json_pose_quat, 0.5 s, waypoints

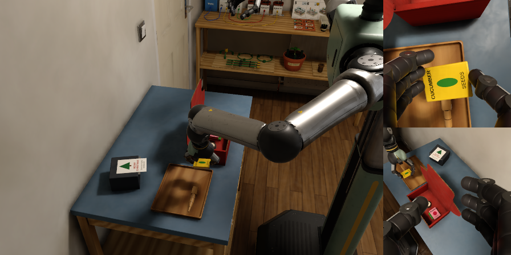R 483 -158 561, 55 57 -61, 79 -59 17, 41, tips 0 -33 145, 23 25 146, 0 25 146, -23 25 146. L 538 216 121, 2 -43 -90, -98 18 -10, 53, tips 0 36 145, 23 -24 145, 0 -35 147, -23 -35 147. Base. Camera 363 1121 977, 19 -77 -61, -97 -23 -1
{"right": {"position": [0.483, -0.158, 0.561], "rotation": [0.126, -0.785, -0.435, -0.423], "gripper": 0.041, "thumb": [0.000, -0.033, 0.145], "index": [0.023, 0.025, 0.146], "middle": [0.000, 0.025, 0.146], "ring": [-0.023, 0.025, 0.146]}, "left": {"position": [0.538, 0.216, 0.121], "rotation": [0.131, 0.616, -0.757, 0.174], "gripper": 0.053, "thumb": [0.000, 0.036, 0.145], "index": [0.023, -0.024, 0.145], "middle": [0.000, -0.035, 0.147], "ring": [-0.023, -0.035, 0.147]}, "base": [0.000, 0.000, 0.000]}

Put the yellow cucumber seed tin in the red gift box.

{"right": {"position": [0.495, -0.158, 0.552], "rotation": [0.219, -0.853, -0.290, -0.373], "gripper": 0.037, "thumb": [0.000, -0.028, 0.145], "index": [0.023, 0.026, 0.146], "middle": [0.000, 0.026, 0.146], "ring": [-0.023, 0.026, 0.146]}, "left": {"position": [0.520, 0.091, 0.125], "rotation": [0.134, 0.614, -0.757, 0.176], "gripper": 0.039, "thumb": [0.000, 0.018, 0.141], "index": [0.023, -0.021, 0.145], "middle": [0.000, -0.023, 0.145], "ring": [-0.023, -0.020, 0.144]}}
